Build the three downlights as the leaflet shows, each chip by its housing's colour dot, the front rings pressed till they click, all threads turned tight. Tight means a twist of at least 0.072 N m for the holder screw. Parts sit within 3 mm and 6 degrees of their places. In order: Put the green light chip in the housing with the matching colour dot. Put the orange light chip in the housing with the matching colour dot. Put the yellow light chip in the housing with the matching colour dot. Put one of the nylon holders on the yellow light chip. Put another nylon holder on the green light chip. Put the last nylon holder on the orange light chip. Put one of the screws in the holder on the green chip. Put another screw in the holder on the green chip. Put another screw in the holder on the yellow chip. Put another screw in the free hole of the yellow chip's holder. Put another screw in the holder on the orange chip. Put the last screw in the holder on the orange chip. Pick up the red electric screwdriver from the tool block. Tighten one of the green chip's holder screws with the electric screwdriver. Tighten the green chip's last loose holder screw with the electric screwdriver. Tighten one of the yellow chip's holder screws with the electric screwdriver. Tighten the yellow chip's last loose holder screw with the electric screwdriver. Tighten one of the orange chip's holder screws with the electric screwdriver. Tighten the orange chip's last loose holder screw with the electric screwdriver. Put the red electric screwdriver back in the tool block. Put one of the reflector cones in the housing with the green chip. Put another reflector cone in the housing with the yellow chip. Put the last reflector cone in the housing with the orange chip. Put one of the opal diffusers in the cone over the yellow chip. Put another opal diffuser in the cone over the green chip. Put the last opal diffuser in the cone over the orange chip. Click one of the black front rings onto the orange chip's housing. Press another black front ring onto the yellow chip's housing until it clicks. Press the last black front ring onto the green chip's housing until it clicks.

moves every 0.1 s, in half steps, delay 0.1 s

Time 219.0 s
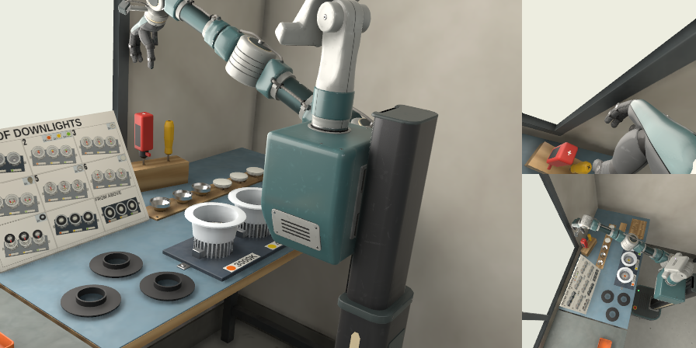C519 R427575676507599512439495579061t515509624i524584625m507585625r490540566l479539560e502558606

R518520490
R528530492
R527528491497498501500
R527536486
R540556484496496502500
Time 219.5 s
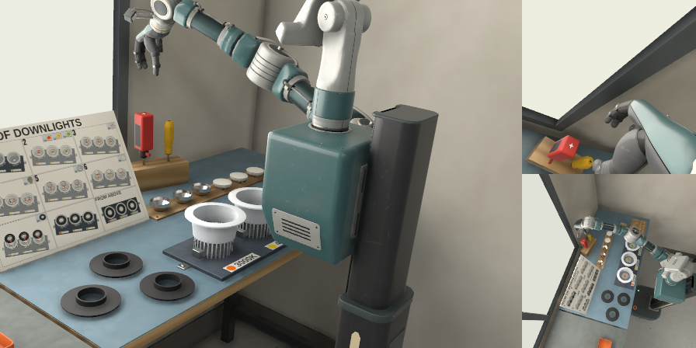C519 R431581675507599512438495578061t515509624i524584625m507585625r490540566l479539560e518564624

R559580484495496504500
R569592486493494503500e600554563
R571594482493494503500
R568594480495494501500
R568594480495494501500
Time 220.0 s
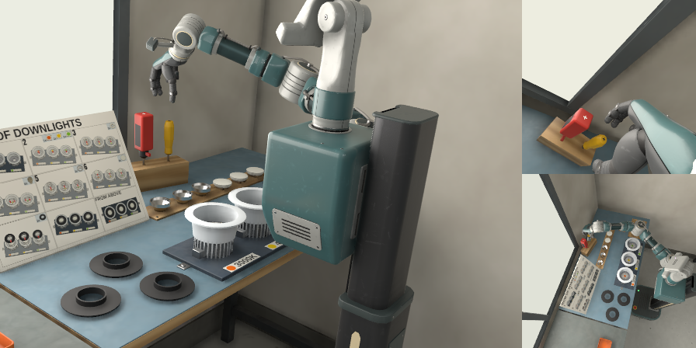C519 R444599672504600509435496576061t515509624i524584625m507585625r490540566l479539560e538575637

R567594482493494500500
R567594482492494502500
R566592484493494503500
R566592484493494503500e581536505
R566594484495494501500e580528499
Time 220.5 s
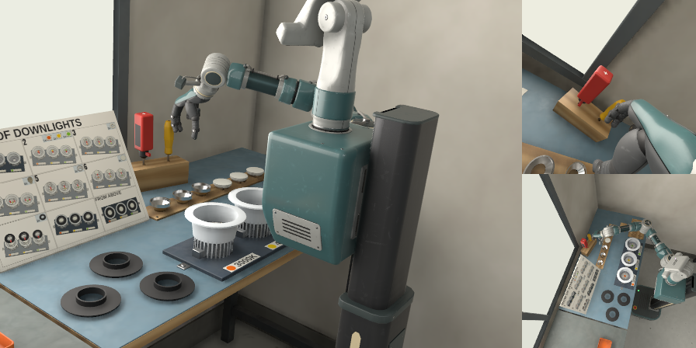C519 R460623668502600504432498573061t515509624i524584625m507585625r490540566l479539560e559588642

R561590483495494501500
R548580487
R528562492497498501500
R510534495
hold
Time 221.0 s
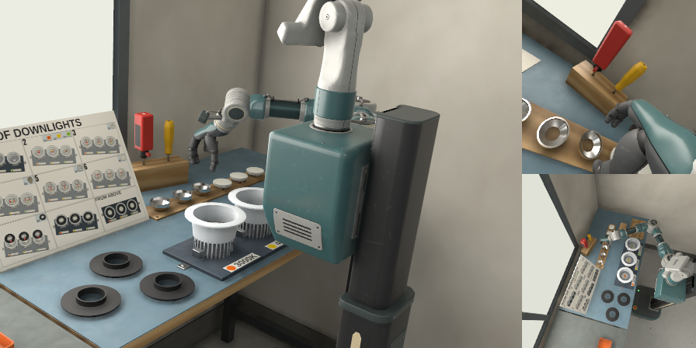C519 R474645665500600500429500570061t515509624i524584625m507585625r490540566l479539560e575594642

hold
hold
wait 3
R498498499
hold
hold
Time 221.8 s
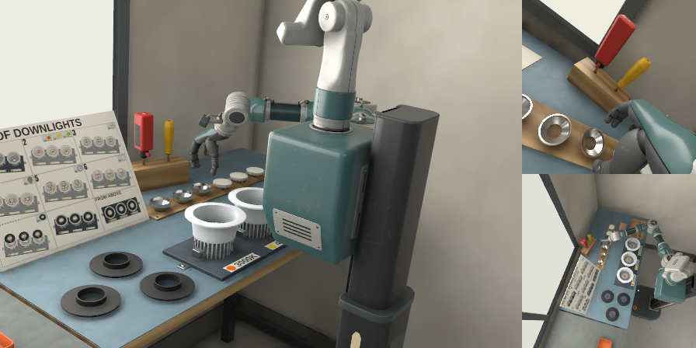C519 R474646665500600500429500570061t515509624i524584625m507585625r490540566l479539560e575595642

hold
R502498497i499501500
Rt500497501i498505501m499492498
Rt500490501i495512501m498474486
Rt501484500i494517499m499464468
Rt501483498i494516497m500469456
